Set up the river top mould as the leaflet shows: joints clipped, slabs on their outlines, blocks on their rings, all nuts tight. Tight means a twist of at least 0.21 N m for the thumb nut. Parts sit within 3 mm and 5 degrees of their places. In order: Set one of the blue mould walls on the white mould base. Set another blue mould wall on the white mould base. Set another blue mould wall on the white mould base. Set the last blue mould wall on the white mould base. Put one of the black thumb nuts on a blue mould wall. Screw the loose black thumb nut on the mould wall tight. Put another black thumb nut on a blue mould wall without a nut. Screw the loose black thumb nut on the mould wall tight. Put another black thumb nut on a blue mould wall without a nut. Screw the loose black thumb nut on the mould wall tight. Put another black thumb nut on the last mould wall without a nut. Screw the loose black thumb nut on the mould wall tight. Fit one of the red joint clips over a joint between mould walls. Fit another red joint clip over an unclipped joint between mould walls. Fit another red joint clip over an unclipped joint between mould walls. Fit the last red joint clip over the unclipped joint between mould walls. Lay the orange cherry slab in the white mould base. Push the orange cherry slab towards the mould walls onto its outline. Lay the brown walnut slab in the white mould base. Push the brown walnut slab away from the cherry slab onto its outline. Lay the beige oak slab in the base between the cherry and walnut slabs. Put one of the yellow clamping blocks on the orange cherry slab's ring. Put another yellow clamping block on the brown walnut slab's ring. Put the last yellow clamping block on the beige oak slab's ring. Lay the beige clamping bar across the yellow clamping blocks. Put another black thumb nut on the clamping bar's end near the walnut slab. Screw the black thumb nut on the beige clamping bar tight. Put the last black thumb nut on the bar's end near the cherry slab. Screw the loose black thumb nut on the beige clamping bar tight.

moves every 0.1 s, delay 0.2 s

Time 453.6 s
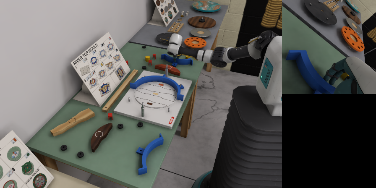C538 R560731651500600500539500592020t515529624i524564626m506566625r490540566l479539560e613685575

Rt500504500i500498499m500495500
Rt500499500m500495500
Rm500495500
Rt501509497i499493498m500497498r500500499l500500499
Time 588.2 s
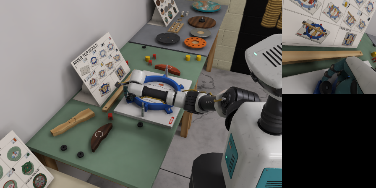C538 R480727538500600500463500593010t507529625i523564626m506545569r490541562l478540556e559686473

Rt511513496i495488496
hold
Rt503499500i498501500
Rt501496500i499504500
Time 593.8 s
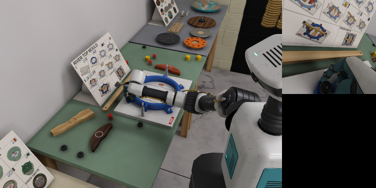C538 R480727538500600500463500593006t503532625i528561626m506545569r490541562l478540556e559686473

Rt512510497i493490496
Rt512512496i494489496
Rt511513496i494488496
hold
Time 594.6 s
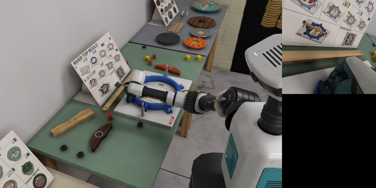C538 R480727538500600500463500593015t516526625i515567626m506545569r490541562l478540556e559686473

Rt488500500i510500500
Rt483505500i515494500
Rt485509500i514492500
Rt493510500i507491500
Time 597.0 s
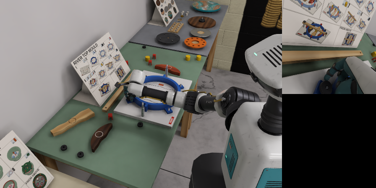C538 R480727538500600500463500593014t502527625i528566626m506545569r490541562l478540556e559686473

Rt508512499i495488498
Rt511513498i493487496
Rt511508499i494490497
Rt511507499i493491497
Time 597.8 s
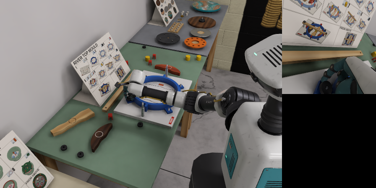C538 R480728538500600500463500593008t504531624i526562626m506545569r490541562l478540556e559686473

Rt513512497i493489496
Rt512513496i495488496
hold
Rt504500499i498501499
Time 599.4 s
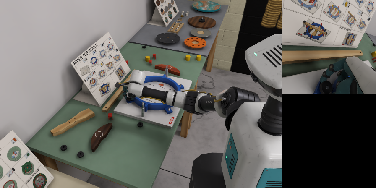C538 R480728538500600500463500593003t500534625i530559626m506545569r490541562l478540556e559686473

Rt512508498i493491496
Rt512509497i493491496
Rt512510497i492491496
Rt512511496i493490496
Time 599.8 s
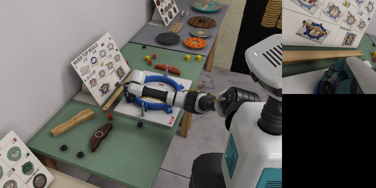C538 R480728539500600500463500593008t506530625i526562626m506545569r490541562l478540556e559686473

Rt511512496i494489496
Rt509513496
Rt504500500i497501500
Rt502497500i498503500
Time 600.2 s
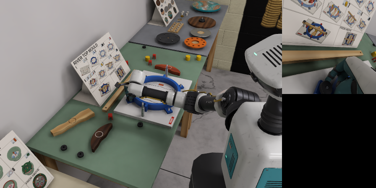C538 R480728538500600500463500593012t515528624i516565626m506545569r490541562l478540556e559686473

Rt501496500i498505500
Rt498497500i502503500
Rt490499500i509500500
Rt484504500i515495500
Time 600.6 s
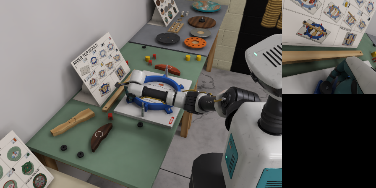C538 R480728538500600500463500593018t515524625i516570626m506545569r490541562l478540556e559686473

Rt484508500i515492500
Rt491509499i508492499
Rt501511499i500490498
Rt509513499i494488497
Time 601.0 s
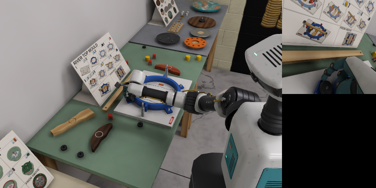C538 R480728538500600500463500593009t498530625i532563626m506545569r490541562l478540556e559686473

Rt510512499i493488497
Rt511507500i494491498
Rt511507499i494492497
Rt512507498i493492496
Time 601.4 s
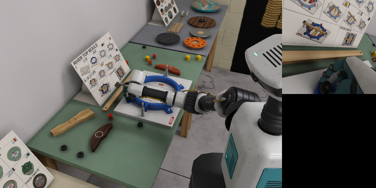C538 R480727538500600500463500593002t501535624i530559626m506545569r490541562l478540556e559686473

Rt513508498i493492496
Rt513509497i493491496
Rt513510496i493490496
Rt512511496i493489496
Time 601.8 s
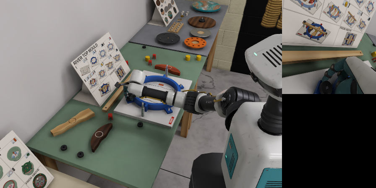C538 R480728538500600500463500593009t506530625i524563626m506545569r490541562l478540556e559686473

Rt511513496i495488496
Rt509514496
Rt504499500i498502500
Rt502496500i498505500
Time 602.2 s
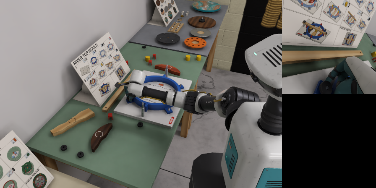C538 R480728538500600500463500593013t515527625i516565626m506545569r490541562l478540556e559686473

Rt500496500i500504500
Rt493498500i506502500
Rt486502500i513498500
Rt483507500i516493500
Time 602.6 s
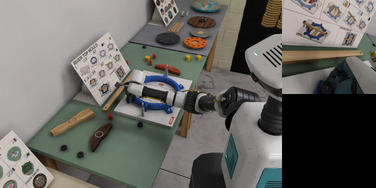C538 R480728538500600500463500593018t513524625i519570626m506545569r490541562l478540556e559686473

Rt488509500i512492500
Rt497510499i503491499
Rt506512499i496489498
Rt510513498i492487496
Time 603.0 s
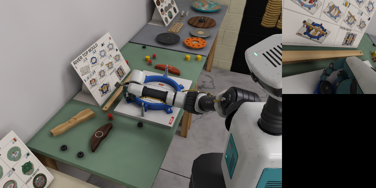C538 R480728538500600500463500593006t498532625i532561626m506545569r490541562l478540556e559686473

Rt511508499i493490497
Rt511507499i494491497
Rt512507499i494491497
Rt512508498i493491496
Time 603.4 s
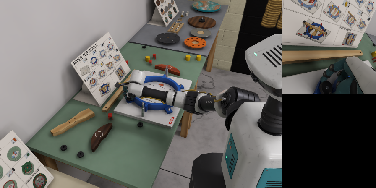C538 R480728538500600500463500593004t501533624i529560626m506545569r490541562l478540556e559686473

Rt513509498i492491496
Rt513510497i492490496
Rt513511497i493489496
Rt512513496i495488496
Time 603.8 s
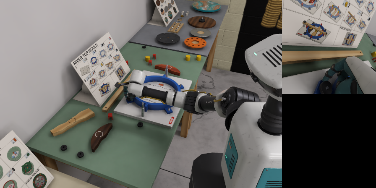C538 R480728538500600500463500593011t508528625i521565626m506545569r490541562l478540556e559686473

Rt510514496
Rt505500499i498500499
Rt503497500i499503500
Rt501497500i499504500
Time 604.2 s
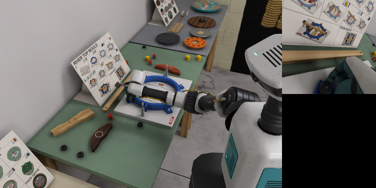C538 R480728539500600500463500593014t515526625i515567626m506545569r490541562l478540556e559686473

Rt497498500i504502500
Rt489501500i510499500
Rt484505500i515495500
Rt485508500i514492500
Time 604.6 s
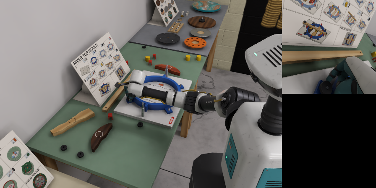C538 R480728538500600500463500593018t512524625i519569626m506545569r490541562l478540556e559686473

Rt493509499i507491499
Rt503511499i499489498
Rt509513499i493488497
Rt512508500
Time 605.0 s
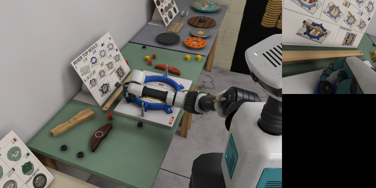C538 R480728538500600500463500593003t500534624i531559625m506545569r490541562l478540556e559686473

Ri493491497
Rt512508499i494491497
Rt511508498i493491496
Rt512509497i493491496
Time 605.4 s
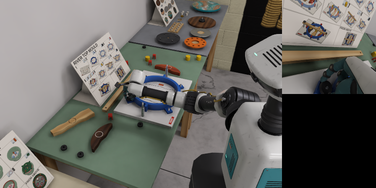C538 R480727538500600500463500593006t503532625i528561626m506545569r490541562l478540556e559686473

Rt512510497i492491496
Rt512511496i493490496
Rt511513496i494489496
Rt509513496i496488496
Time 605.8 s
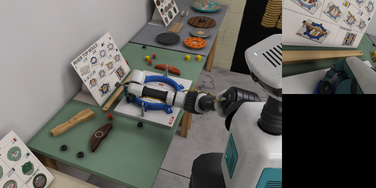C538 R480728538500600500463500593011t510528625i521564626m506545569r490541562l478540556e559686473

Rt504500500i496500500
Rt502498499i498503500
Rt501496499i499505500
Rt499497499i502503499
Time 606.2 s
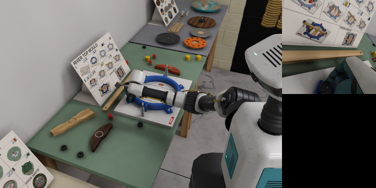C538 R480728538500600500463500593015t516526624i515568626m506545569r490541562l478540556e559686473

Rt492499500i508501500
Rt485503500i514496500
Rt483507500i515493500
Rt490509500i510492500
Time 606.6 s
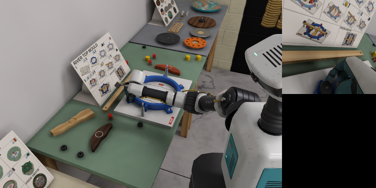C538 R480728538500600500463500593017t509524624i523569626m506545569r490541562l478540556e559686473

Rt499510500i501491499
Rt507512500i494488498
Rt510512499i492487497
Rt511507499i495491497
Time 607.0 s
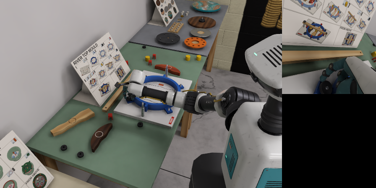C538 R480728538500600500463500593002t500535624i530559626m506545569r490541562l478540556e559686473

Ri495492497
Rt512507498i494492496
Rt512508498i493492496
Rt512509497i492491496
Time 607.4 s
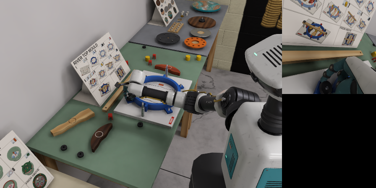C538 R480728538500600500463500593005t503533624i528560626m506545569r490541562l478540556e559686473

Rt513510497i493490496
Rt512511496i493489496
Rt512512496i495488496
hold
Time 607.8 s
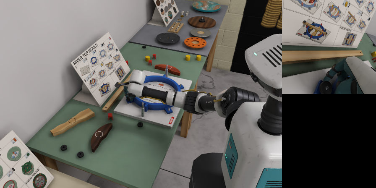C538 R480728538500600500463500593011t510528624i520565626m506545569r490541562l478540556e559686473

Rt504499500i498501500
Rt502496500i499505500
Rt500496500
Rt495498500i505502500
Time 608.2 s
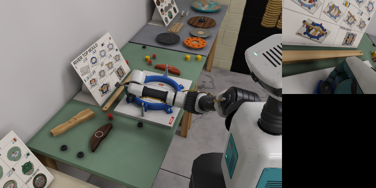C538 R480728538500600500463500593015t516526624i515567626m506545569r490541562l478540556e559686473

Rt487502500i511498500
R501499499t483506500i515494500
Rt486508500i513492500
Rt495509499i505492499
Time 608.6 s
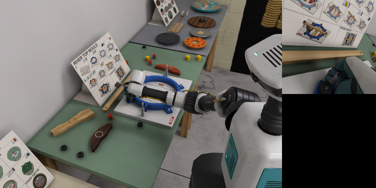C538 R480728538500600500463500593015t505526625i526567626m506545569r490541562l478540556e559686473

Rt504512499i497489498
Rt510513499i493487497
Rt512508500i494490497
Ri494491497
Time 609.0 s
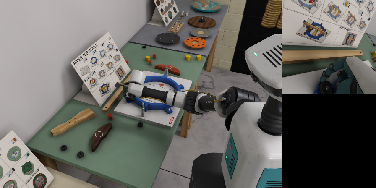C538 R480728538500600500463500593003t500534624i531559626m506545569r490541562l478540556e559686473

Rt511507499i493491497
Rt512507498i493491496
Rt513508497i493491496
Rt513509497i492490496
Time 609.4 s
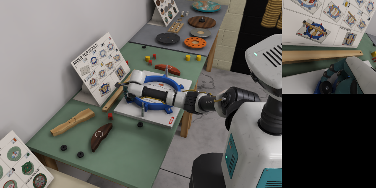C538 R480728538500600500463500593006t503532625i527561626m506545569r490541562l478540556e559686473

Rt513511497i492490496
Rt513512497i494488496
Rt511514496i497487496
Rt505501499i497500499
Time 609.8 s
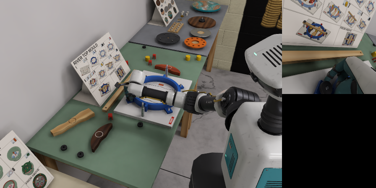C538 R480728538500600500463500593013t511527625i518566626m506545569r490541562l478540556e559686473

Rt503498499i498502499
Rt502496499i499504499
Rt498497500i502502500
Rt490500500i509500500
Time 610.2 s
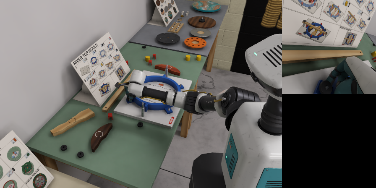C538 R480728538500600500463500593017t516525624i515569625m506545569r490541562l478540556e559686473

Rt484505500i515495500
Rt484509500i515492500
Rt492509500i509492500
Rt501510500i500490499
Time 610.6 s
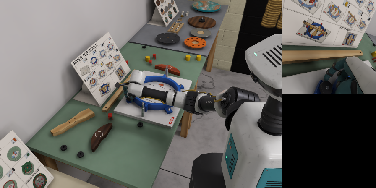C538 R480728538500600500463500593013t501527624i529566625m506545569r490541562l478540556e559686473

Rt509512499i494488497
Rt510512498i492488496
Rt511508499i493491497
Rt512507499
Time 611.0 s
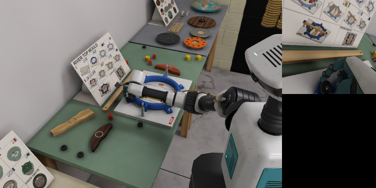C538 R480728538500600500463500593003t500534624i530559625m506545569r490541562l478540556e559686473

Rt512508499i493491497
Rt512509498i493491496
Rt513510497i493491496
Rt512511496i493489495
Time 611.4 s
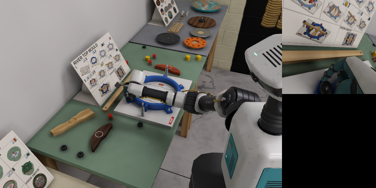C538 R480728538500600500463500593009t506530625i525563626m506545569r490541562l478540556e559686473

Rt512512496i494488496
Ri496487496
Rt507514496i498487497
Rt502498500i498502500
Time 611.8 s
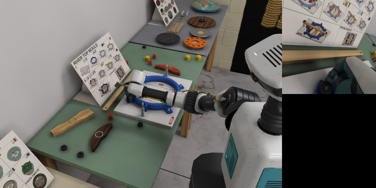C538 R480728538500600500463500593012t515528625i516566626m506545569r490541562l478540556e559686473

Rt501495500i498504500
Rt499495500i500504500
Rt493498500i506502500
Rt486503500i513498500
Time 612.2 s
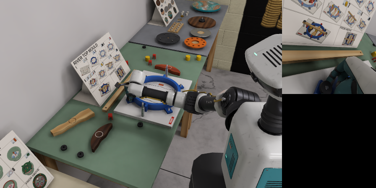C538 R480728538500600500463500593018t516524625i515569626m506545569r490541562l478540556e559686473

Rt483507499i516493499
Rt488509499i512492499
Rt497510500i503491499
Rt506512499i496489498
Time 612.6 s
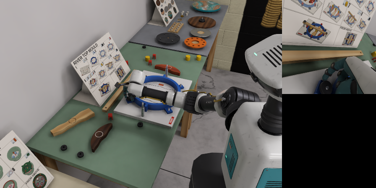C538 R480728538500600500463500593010t499529624i531564625m506545569r490541562l478540556e559686473

Rt510513499i492487497
Rt511507500i494491498
Rt511506499
Rt512507499i494492497
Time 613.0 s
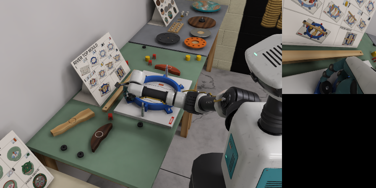C538 R480728538500600500463500593002t501535624i529559626m506545569r490541562l478540556e559686473

Rt512507498i493492496
Rt512508497i492491495
Rt513510497i493491496
Rt512511496i493489496
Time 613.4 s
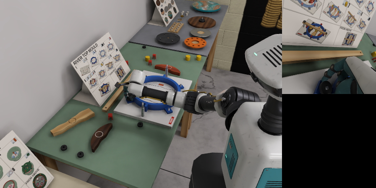C538 R480728538500600500463500593008t506530625i525563626m506545569r490541562l478540556e559686473

Rt512512496
Ri497488496
Rt504500500i497501500
Rt502497500i498504500
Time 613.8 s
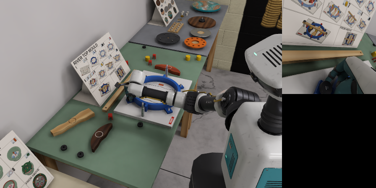C538 R480728538500600500463500593012t515527624i516565625m506545569r490541562l478540556e559686473

Rt501496500i499504500
Rt496497500i504503500
Rt489500500i511500500
Rt484505500i516495500
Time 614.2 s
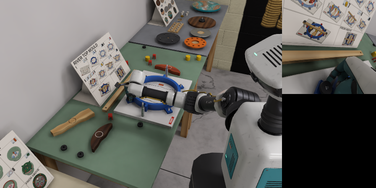C538 R480728538500600500463500593018t516524624i515569626m506545569r490541562l478540556e559686473

Rt485508500i514492500
Rt493510499i506491499
Rt503511499i498489498
Rt509513499i493487497
